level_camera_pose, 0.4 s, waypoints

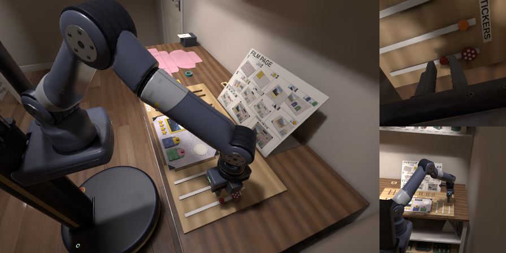R 108 519 233, -1 100 1, 94 0 35, 24. Base. Camera 594, 1 72 70, 100 -1 0
R527630308499600501594500535024 B500500500

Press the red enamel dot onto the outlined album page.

R529630306500600500594500535024
